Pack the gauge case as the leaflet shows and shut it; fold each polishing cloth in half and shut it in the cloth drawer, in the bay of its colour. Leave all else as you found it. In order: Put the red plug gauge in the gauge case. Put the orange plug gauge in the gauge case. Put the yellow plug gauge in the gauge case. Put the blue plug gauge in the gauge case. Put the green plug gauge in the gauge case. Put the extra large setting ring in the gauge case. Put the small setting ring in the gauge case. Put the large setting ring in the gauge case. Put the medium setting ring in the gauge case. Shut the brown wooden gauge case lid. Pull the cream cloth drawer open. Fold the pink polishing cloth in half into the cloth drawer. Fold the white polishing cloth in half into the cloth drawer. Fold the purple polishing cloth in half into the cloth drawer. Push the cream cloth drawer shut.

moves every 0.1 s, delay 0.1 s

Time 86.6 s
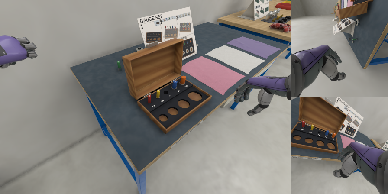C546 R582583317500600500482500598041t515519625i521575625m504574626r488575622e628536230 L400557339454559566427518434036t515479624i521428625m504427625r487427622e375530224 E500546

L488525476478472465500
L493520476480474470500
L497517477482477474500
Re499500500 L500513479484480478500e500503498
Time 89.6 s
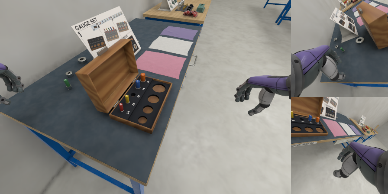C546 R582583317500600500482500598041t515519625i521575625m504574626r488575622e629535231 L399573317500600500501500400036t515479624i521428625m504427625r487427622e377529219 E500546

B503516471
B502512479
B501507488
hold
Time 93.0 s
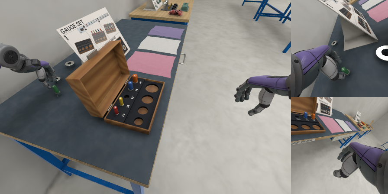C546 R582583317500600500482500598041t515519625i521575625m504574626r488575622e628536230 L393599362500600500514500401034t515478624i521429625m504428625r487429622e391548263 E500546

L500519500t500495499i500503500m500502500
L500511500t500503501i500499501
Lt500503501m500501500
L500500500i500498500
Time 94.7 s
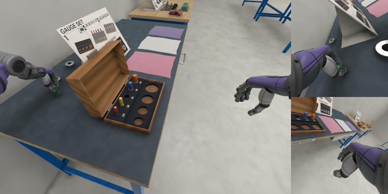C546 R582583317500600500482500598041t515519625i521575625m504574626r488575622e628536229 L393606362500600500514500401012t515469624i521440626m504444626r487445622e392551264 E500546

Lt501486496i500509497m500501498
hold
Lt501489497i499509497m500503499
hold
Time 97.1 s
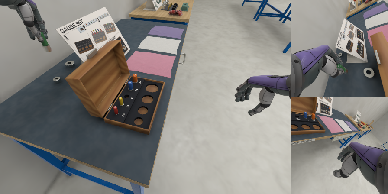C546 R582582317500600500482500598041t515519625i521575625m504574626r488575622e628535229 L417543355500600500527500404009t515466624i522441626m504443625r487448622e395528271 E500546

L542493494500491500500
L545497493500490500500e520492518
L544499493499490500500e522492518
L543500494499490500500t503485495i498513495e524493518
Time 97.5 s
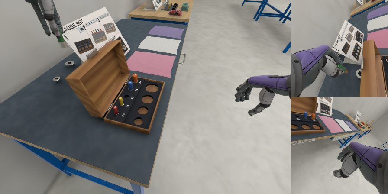C546 R582582317500600500482500598041t515519625i521575625m504574626r488575622e628535229 L435539352500600500540500408009t515466624i522441626m504443625r487448622e402525278 E500546

L545500495500490500500e525486516
L544500495500490500500e525477514
Re500498500 L544499495500490500500e528472511
L545501495499490500500e532474511
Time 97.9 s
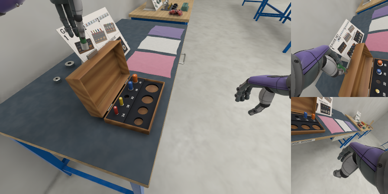C546 R582583317500600500482500598041t515519625i521575625m504574626r488575622e628536229 L454540350500600500553500415009t516466624i521440626m504443625r487448622e412519285 E500546

L543502495500490500500m500503499e534477510
L538507495500490500500e531480507
L531515496500491500500e527484505
L522523498500491500500e522490504
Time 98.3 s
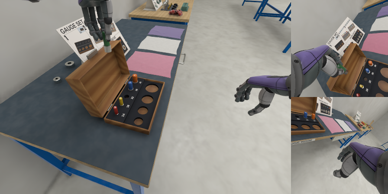C546 R582583317500600500482500598041t515519625i521575625m504574626r488575622e628535229 L472541348500600500566500425009t516466624i521440626m504443625r487448622e427509289 E500546

L517531500501492501500e520494504
L511537501501492501500e515503505
L507539502501492500500e513510507
L506543503501492500500
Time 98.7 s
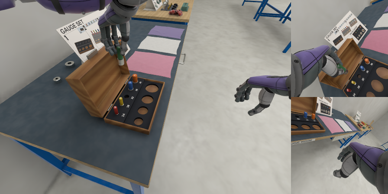C546 R582583317500600500482500598041t515519625i521575625m504574626r488575622e628535229 L480554348499600500575501434009t516466624i521440626m504443625r487448622e435507291 E500546

L508545504501493501500
L507544504501493501500
L504543504500492501500
L497542506500495501500e509522505
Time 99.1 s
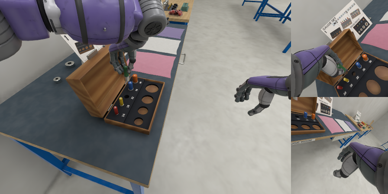C546 R582583317500600500482500598041t515519625i521575625m504574626r488575622e628535229 L483573350498600501582503443009t516466624i521440626m504443625r487448622e441516295 E500546

L490539508501498500500e501518503
L489534507
L491529504500500500500
L495522503
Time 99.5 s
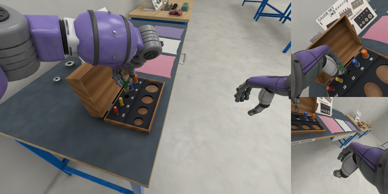C546 R582583317500600500482500598041t515519625i521575625m504574626r488575622e628535229 L480590352497600502585503447009t516466624i521440626m504443625r487448622e443525297 E500546

L499513501
L500506500
hold
L500500500t502485495m500502500
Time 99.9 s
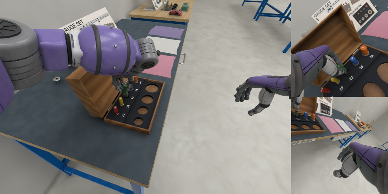C546 R582583317500600500482500598041t515519625i521575625m504574626r488575622e628535229 L479597353497600501585504447009t516466624i521440626m504443625r487448622e443529297 E500546

hold
hold
L500501499503500498500
L500502498505500497500
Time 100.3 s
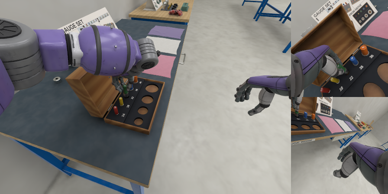C546 R582583317500600500482500598041t515519625i521575625m504574626r488575622e628535229 L479597353497600501585504447009t515466624i521440626m504443626r487448622e443529297 E500546

L500502499
L500502500
L500502500
L500502499
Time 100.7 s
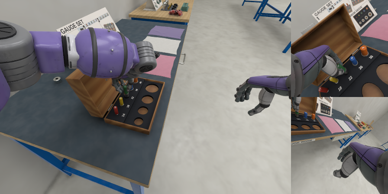C546 R582583317500600500482500598041t515519625i521575625m504574626r488575622e628535229 L479598353499600506585504447009t515466624i521440626m504443626r487448622e441530297 E500546

L500503499
L500504500
L500504500
L500503500
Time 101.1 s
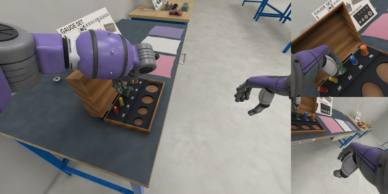C546 R582583317500600500482500598041t515519625i521575625m504574626r488575622e628535229 L479599353499600506585504447009t515466624i521440626m504443626r487448622e441531297 E500546

L500503500
L500503500
L500503500t501486495i499514494
L500503500
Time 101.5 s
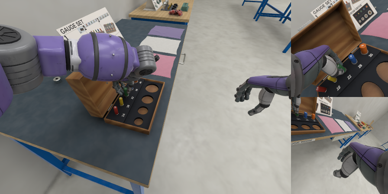C546 R582583317500600500482500598041t515519625i521575625m504574626r488575622e628535229 L479601353499600506585504447009t515466624i521440626m504443626r487448622e441531297 E500546

L500503500
L500503500
L500503500
L500503500
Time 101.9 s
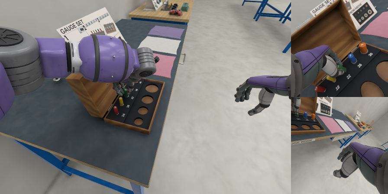C546 R582583317500600500482500598041t515519625i521575625m504574626r488575622e628535229 L479602353499600506585504447009t515467624i520441625m504444625r487448622e441532297 E500546

L499504500
L499504500
L500504499
L500500500
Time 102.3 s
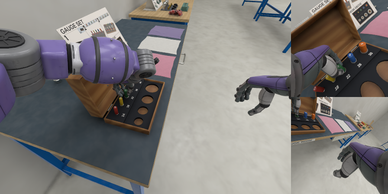C546 R582583317500600500482500598041t515519625i521575625m504574626r488575622e628535230 L479603353499600506585504447009t515467624i520441625m504444625r487448622e441533297 E500546

hold
hold
hold
hold
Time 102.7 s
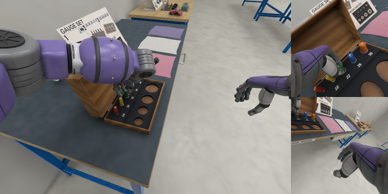C546 R582583317500600500482500598041t515519625i521575625m504574626r488575622e628535229 L479603353499600506585504447009t515466624i520441625m504443626r487448622e441533297 E500546

hold
Lt502488497i500511497
L500500499t501495499i500504499m500501500
Lt500501500i500499500m500499500
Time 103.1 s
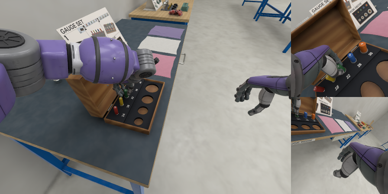C546 R582583317500600500482500598041t515519625i521575625m504574626r488575622e628535229 L479603353499600506585504447009t515467624i521441626m504443626r487448622e441533297 E500546

Lt500501500r500498500
Lt500502500i499499500m500498500r500497500
Lt500502500i500498500m500497500r500497500
Lt500505500i500495500m500494500r500494500
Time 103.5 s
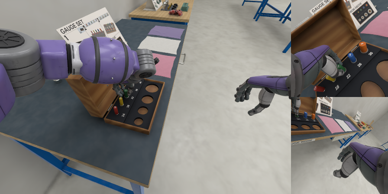C546 R582583317500600500482500598041t515519625i521575625m504574626r488575622e628535229 L479603353499600506585504447014t515469625i520439626m504442626r487446622e441533297 E500546

Lt500510500i500490500m500487500r500486500
Lt500514500i500486500m500486500r500481500
Lt500516500i501484500m500485500r500480500
Lt500517500i501483500m500484500r500479500
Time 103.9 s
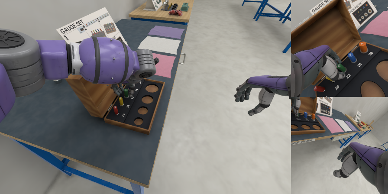C546 R582583317500600500482500598041t515519625i521575625m504574626r488575622e628535229 L479603353499600506585504447038t514481625i520426626m504428626r487429622e441533297 E500546

Lt501518500i501483500m500482500r500481500
Lt501515499i500486499m500483499r500483500
hold
Lt500504500
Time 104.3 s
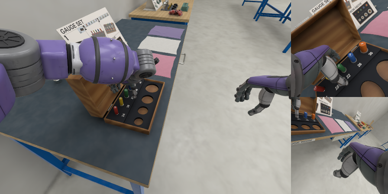C546 R582583317500600500482500598041t515519625i521575625m504574626r488575622e628535229 L479603353499600506585504447079t515501624i521406626m504407625r487405622e441533297 E500546

Lt500501500
Li500499500
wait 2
L500496500
L500491501
L500480500
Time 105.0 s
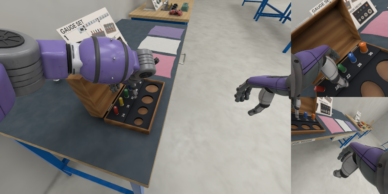C546 R582583317500600500482500598041t515519625i521575625m504574626r488575622e628535229 L479603353499600506585504447084t515503624i521403625m504404625r487403622e441533297 E500546

L501469497
L506462494499503500500
L510458491497507500500e496473497
L511457490496510500500
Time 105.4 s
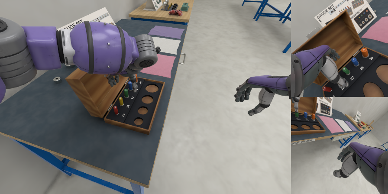C546 R582583317500600500482500598041t515519625i521575625m504574626r488575622e628535229 L480591352500600506584503446084t515503624i521403625m504404625r487403622e439527296 E500546

L511457490496511500500
L507458490497512500500
L503456490498514500500
L498457492499515500500e483474489
